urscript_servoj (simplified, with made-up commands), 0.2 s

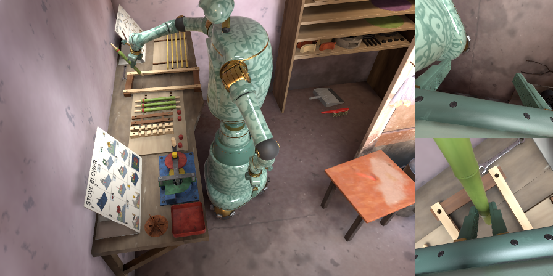R joints 65 57 -66 82 79 -90 -104, 565 -458 950, 31 -26 -92, -41 -90 12, 21. L joints -24 62 -67 97 -14 -36 103, -22 361 636, 6 -4 -100, 8 100 -4, 110. Torso joints 377. Base. Camera 290 1253 2020, -7 -68 -73, -99 14 -4
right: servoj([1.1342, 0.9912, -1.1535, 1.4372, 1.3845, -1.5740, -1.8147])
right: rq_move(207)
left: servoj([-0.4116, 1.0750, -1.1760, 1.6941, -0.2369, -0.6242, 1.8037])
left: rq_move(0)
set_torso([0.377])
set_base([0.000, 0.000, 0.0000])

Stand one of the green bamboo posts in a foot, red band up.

right: servoj([1.0977, 1.0298, -1.1341, 1.4407, 1.2036, -1.4133, -1.8046])
right: rq_move(255)
